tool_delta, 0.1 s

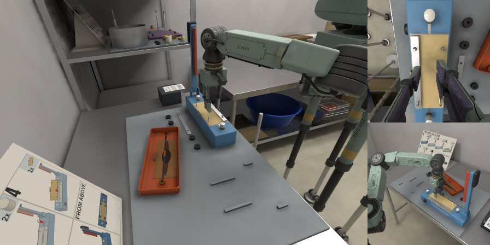R 93 352 651, 0 100 0, -96 0 -28, 28. Base. Camera 1281, -3 55 84, 100 6 0

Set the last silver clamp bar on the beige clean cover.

R478553498500500500500 B500500500
